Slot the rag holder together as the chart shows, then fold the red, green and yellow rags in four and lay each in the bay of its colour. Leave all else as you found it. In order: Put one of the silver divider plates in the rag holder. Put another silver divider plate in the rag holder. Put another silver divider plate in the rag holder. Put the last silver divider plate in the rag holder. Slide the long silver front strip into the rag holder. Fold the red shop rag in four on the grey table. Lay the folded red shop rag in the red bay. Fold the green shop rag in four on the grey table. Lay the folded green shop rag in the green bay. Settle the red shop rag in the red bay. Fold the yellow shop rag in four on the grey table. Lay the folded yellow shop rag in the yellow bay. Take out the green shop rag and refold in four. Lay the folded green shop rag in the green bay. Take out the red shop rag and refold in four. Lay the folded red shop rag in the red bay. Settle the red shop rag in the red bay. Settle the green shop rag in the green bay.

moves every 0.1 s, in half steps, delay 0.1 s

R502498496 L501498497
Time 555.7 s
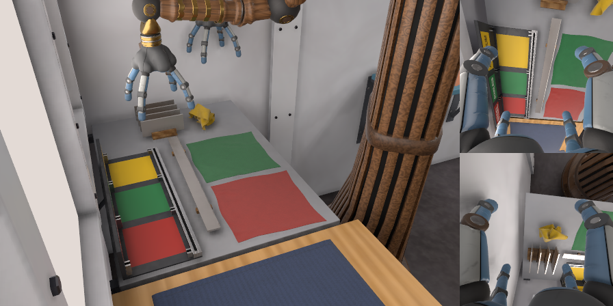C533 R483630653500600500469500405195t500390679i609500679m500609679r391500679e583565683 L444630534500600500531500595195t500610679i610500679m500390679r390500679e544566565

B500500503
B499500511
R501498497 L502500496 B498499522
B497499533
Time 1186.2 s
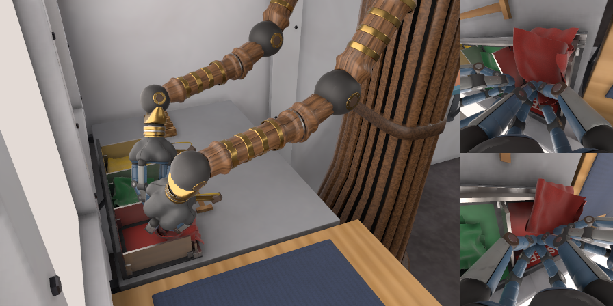C533 R446670460496584447467448421002t500489677i512501679m498511677r485500678e532591560 L454673439462584538577551463001t500511680i510501683m502490681r488495681e567597470

R506448554503502501500 L498500511493492500500
R516452574508502502500t500496501i502499499m499503500r498501500 L493508515485488503500
R531466588513502501500t500486501i513499500m499514501r489501501 L488516518479486505500
R542478593516502501500t500479502i520499500m499520501r484501501 L485520520474486508500
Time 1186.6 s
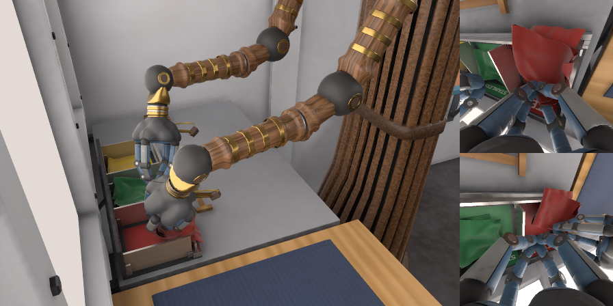C533 R450661475494587451466452419010t500485678i515500678m497514677r483501678e540599570 L452675441458587526580549465001t500511680i510501683m502490681r488495681e571600475

R545486595518504502500t500483500m500518501r485501501 L482522517470490513500
R547492594521504503500t500492500i511500501m501511501r491500501 L482524512471492515500
R547492594521504503500i504500501m502504501 L478524510475492512500
R547492594520504501500r500499500 L472522505478494510500
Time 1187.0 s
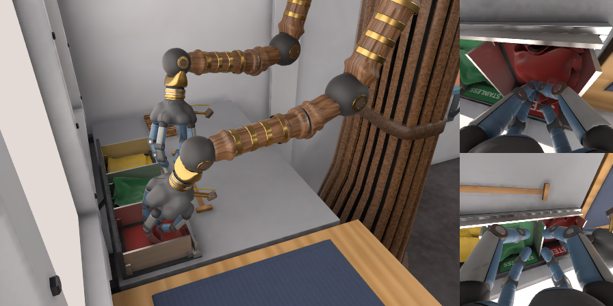C533 R459658496490593464464463414043t500469678i532500679m498531679r469501679e551607582 L447680443450586506578548460001t500511680i510501683m502490681r488495681e577604482

R547492594520504501500i499500500m501499500 L470520501482496510500
R546492592520504501500t500501500 L476514500488496508500
R547492594521502503500 L483510500492496506500
R547490594521504503500m501499500 L491504501
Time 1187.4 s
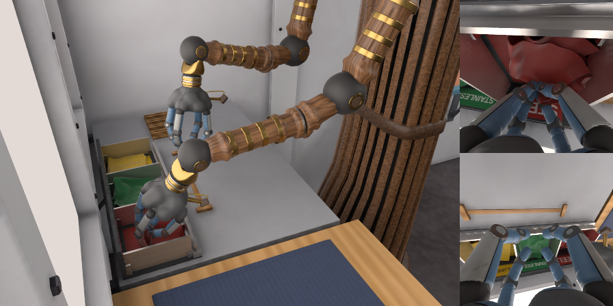C533 R469656517487597478463474411041t500470678i531500679m499531679r469500679e561611593 L441684442446584496577548458001t500511680i510501683m502490681r488495681e575603483

R546490592520504501500i499500500r501500500
R543492584518504502500
R537494572516504501500
R527496550513502501500
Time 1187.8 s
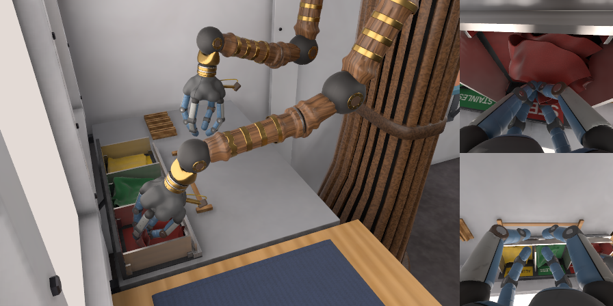C533 R477654535484598490460484410041t500470679i530500679m500530679r470500679e569613602 L441684443445584495577548458001t500511680i510501683m502490681r488495681e575603483

R516498530
R509500513504500499500
R505500507
hold
